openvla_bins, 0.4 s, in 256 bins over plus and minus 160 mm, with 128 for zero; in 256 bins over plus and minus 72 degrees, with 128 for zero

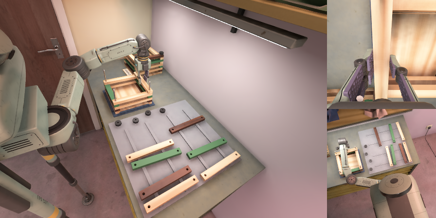R -135 -184 980, -10 72 69, -87 28 -41, 29. Base. Camera 674, 10 -72 -69

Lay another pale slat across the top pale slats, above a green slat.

128 128 129 128 128 128 93 128 128 128
